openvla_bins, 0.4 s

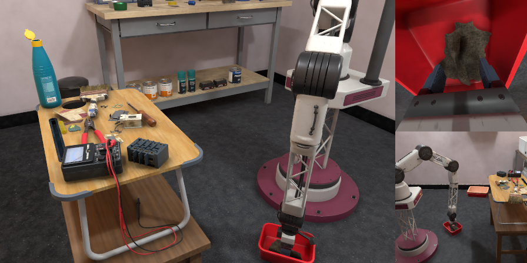R 393 512 1377, 0 88 47, -36 44 -82, 70. Camera 1155, 0 -88 -47

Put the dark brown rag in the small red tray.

128 121 124 128 128 128 191
